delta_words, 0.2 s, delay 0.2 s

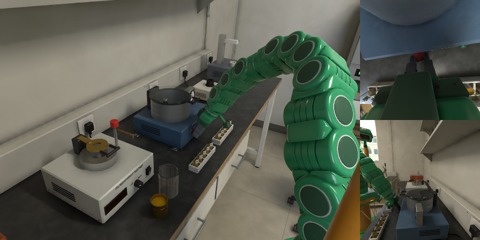R 94 613 984, -42 90 11, 49 12 86, 22. Camera 653, 1 49 87, 100 -2 0

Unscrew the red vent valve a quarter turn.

R down 2 tipnear 15 tipleft 10 close 8
